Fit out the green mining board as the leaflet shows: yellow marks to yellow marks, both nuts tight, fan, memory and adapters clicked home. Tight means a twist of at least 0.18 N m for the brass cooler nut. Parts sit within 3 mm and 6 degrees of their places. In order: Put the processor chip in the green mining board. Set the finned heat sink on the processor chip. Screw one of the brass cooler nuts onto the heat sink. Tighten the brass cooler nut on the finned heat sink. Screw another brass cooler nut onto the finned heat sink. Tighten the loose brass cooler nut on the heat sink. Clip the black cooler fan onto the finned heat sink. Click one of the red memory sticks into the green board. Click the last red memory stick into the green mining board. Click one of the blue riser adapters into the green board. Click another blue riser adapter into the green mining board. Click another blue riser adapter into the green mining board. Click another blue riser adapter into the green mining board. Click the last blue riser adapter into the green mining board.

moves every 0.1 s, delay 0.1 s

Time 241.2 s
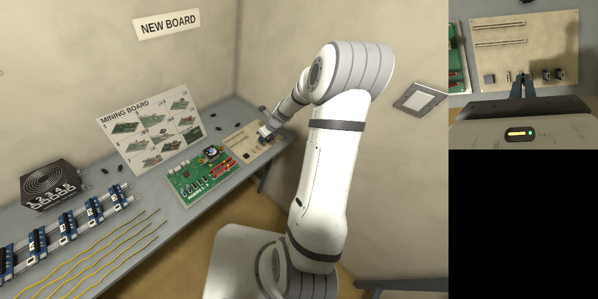C551 R546658395483595527577496564006e550534317 E511551

R451491464502501497500
R450494464501501497500
R450495464500500497500
R449497464
R449498463499500499500
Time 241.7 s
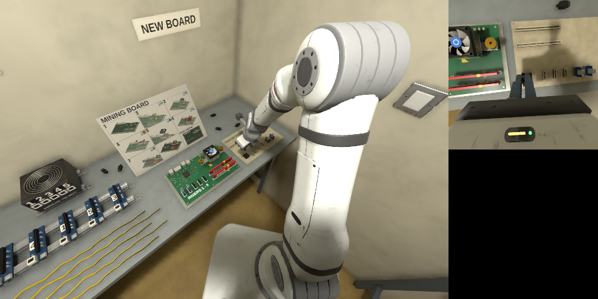C551 R521654377490595530577488563006e537525303 E511551

R449499463497501499500
R449499463496501499500
R449501463495500499500
R449503463494500500500
R449504463493500500500
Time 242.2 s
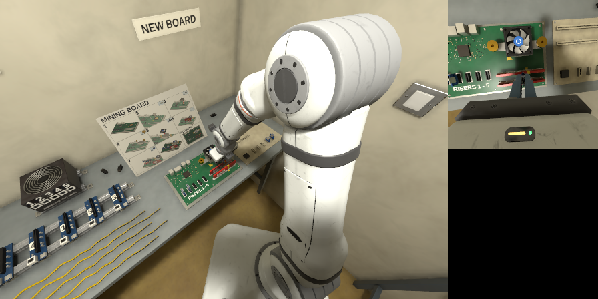C551 R493653356493596525576489564006e524522292 E511551

R449506464492500501500
R452510465492500501500
R457514469492500502500
R469518478494500502500
R482519488496500501500
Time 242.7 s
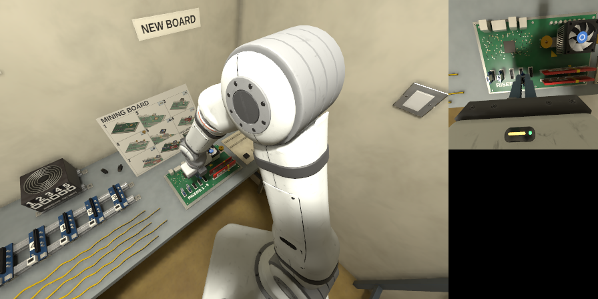C551 R469658339492599514576497565006e512526292 E511551

R493513496
R498505499
hold
hold
R501501500
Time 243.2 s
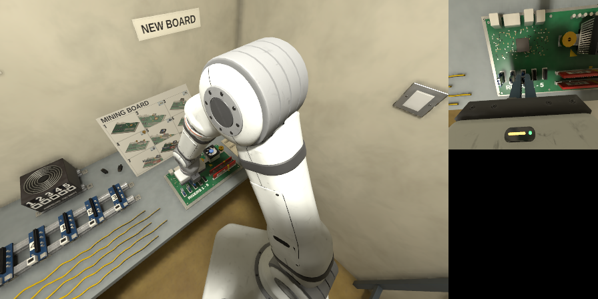C551 R466662337491599511576499565006e509527293 E511551

R502503500499500501500
R502505499
R501505500
R499503500
R499502501501500500500
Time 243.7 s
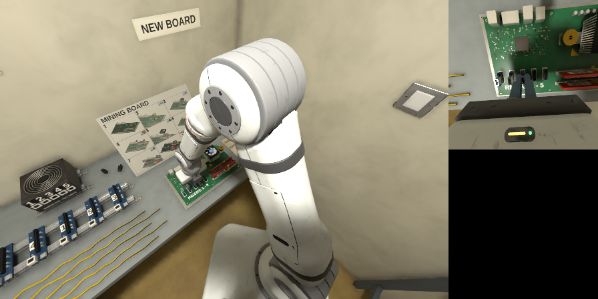C551 R467664336490599510576501565006e508528294 E511551

R499501501502500501500
R500500501504500503500
R501501501507500506500
R501502500509500507500
R501505500508500506500
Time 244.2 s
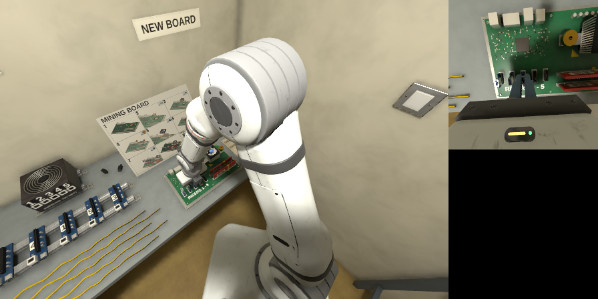C551 R467664337485597517576500565006e510527293 E511551

R501508500505500504500
R500510500
R500511500
hold
hold
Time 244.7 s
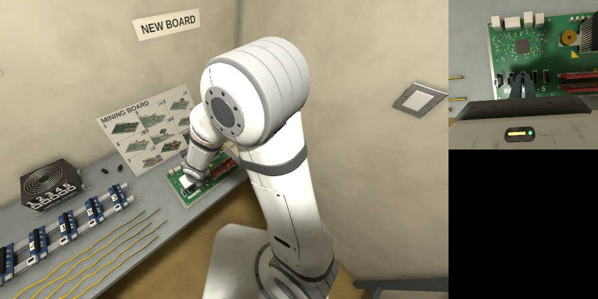C551 R466666337479595524576500565006e508527294 E511551

R501506499
R501503499
hold
R501502499
hold
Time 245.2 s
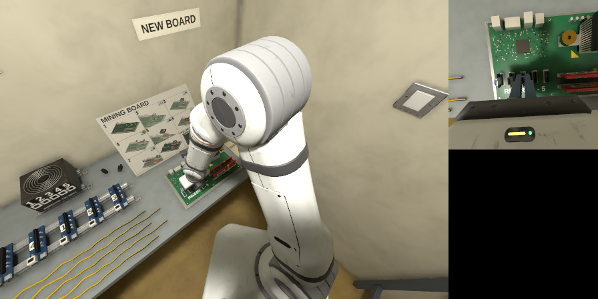C551 R467665336480595524576500565006e509527293 E511551

hold
R501501499
R501499499
R501499499500500500500
hold
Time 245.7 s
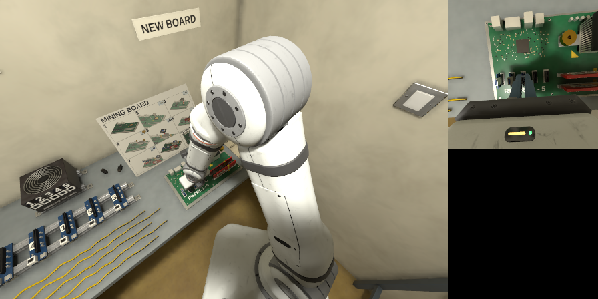C551 R467665336480595524576500565006e510527293 E511551

hold
R501499499500500499511
hold
hold
R501499499
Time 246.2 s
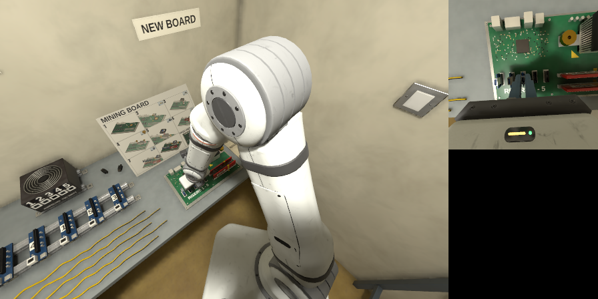C551 R467665336480595524576500565012e509527293 E511551

hold
hold
R501489501
R503477503
R512468509
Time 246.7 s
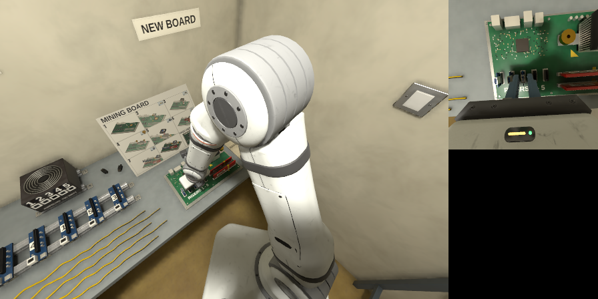C551 R468662336480595524576500565017e513525290 E511551

R523468517
R536474527
R545481534
R551490538
R552496540
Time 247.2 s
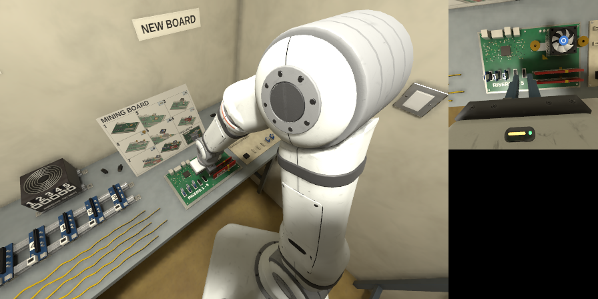C551 R481650346480595524576500565017e525520287 E511551

R553501540
R553503540
R554505539
R553506539
R553508539
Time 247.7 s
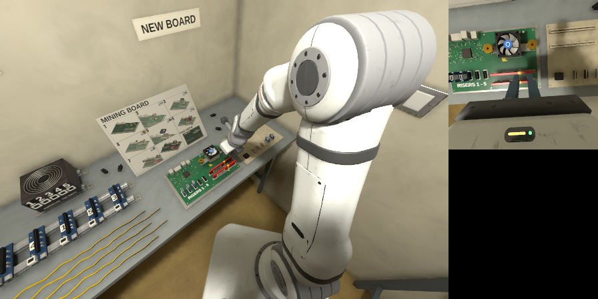C551 R509650368479595523576501565017e536523298 E511551

R553509539
R552509539
R552509538
R552510538
R552511538
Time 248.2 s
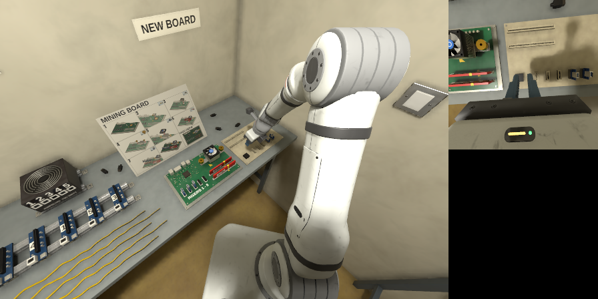C551 R533654386479595523576501565017e545529310 E511551

R550512537
R547512535
R537512528
R525512519
R512508508
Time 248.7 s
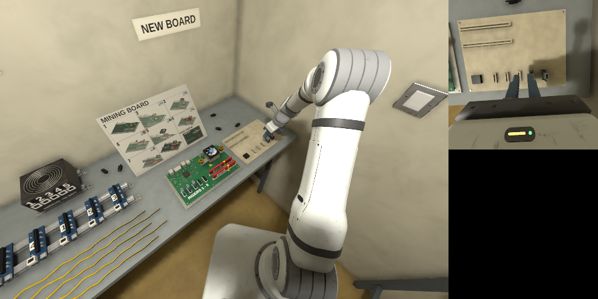C551 R557660404479595523576501565017e557540324 E511551

hold
R500500500
hold
hold
hold
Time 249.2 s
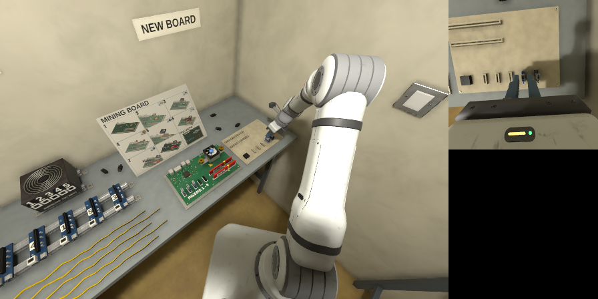C551 R560662406480595524576500565017e559542326 E511551

R499502500
R499506500499501500500
R499510500
R500512500
R500511499
R500510499
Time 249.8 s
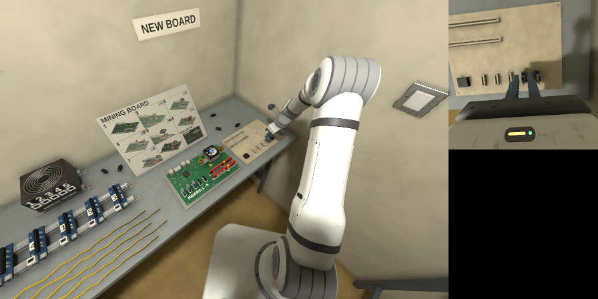C551 R560666406480595523577501564017e559545328 E511551

R500506500
hold
hold
hold
R500499500500500500483
hold
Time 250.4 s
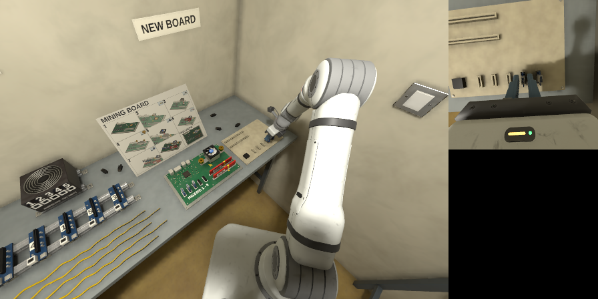C551 R560668406480595523577501564017e559546329 E511551

hold
hold
hold
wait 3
R499492499
R497484498501500499500
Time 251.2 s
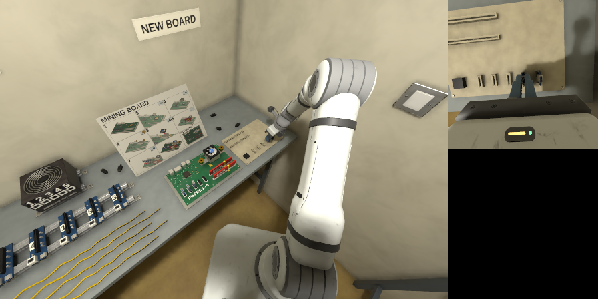C551 R560668406480595523577501564006e559546329 E511551

R488478491502500498500
R477478482503500497500
R464480473503501496500
R455484468503501496500
R450488465503501496500
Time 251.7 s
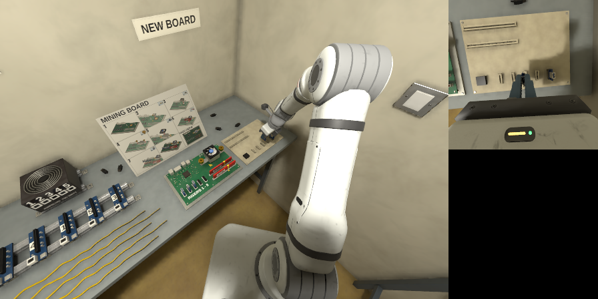C551 R547657397486595528577493563006e550533317 E511551

R450491464502500496500
R450492463501500496500
R449493463500500497500
R449495463499501498500
R449496462498501498500
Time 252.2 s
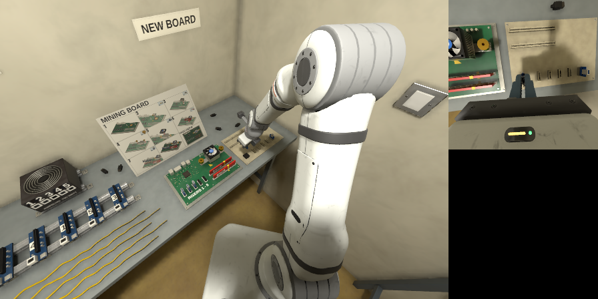C551 R524654380492595530577487563006e539526305 E511551

R448497462497500498500
R448497462496500499500
R448499463495500500500
R449500463494500501500
R448503463493500501500
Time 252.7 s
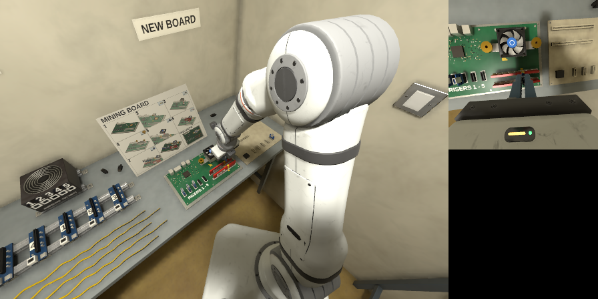C551 R495652359494597524577489563006e525522294 E511551

R449506463492500502500
R452511465491500502500
R458516469491500502500
R470520479494500502500
R484521489496500502500
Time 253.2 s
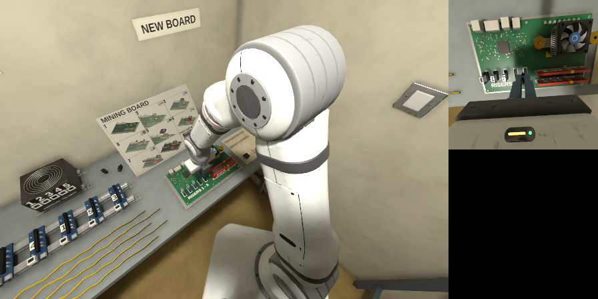C551 R473658342492599512576498564006e514526294 E511551

R495514496
hold
R500501500
hold
hold
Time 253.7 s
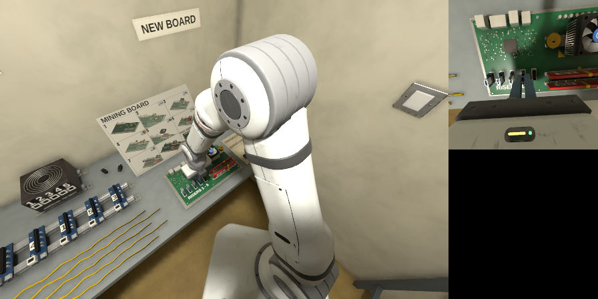C551 R472662341491599510576500564006e512527296 E511551

R500502500
R500503499
R500505500
R500504500
R500503500
